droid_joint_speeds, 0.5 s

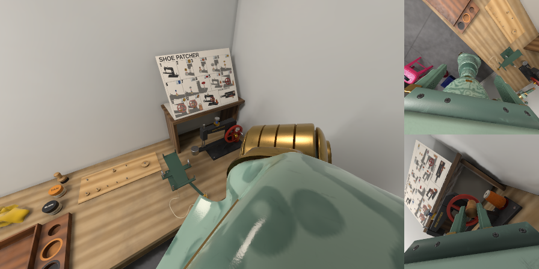R joints -20 8 78 73 143 -62 -44, 123 -698 916, 85 -53 0, -37 -60 -72, 24. L joints 139 12 -100 77 -91 125 -160, 410 38 1367, 0 0 -100, 0 -100 0, 110. Torso joints 406. Base. Head -60 42. Camera 86 -73 1450, 37 -64 -67, -87 -50 0

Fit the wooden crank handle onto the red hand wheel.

[0.04, -0.01, -0.03, 0.01, -0.04, 0.03, -0.03, 0.88, 0.00, 0.00, 0.00, 0.00, 0.00, 0.00, 0.00, 0.00, 0.000, 0.000, 0.000, 0.000, 0.00, 0.00]
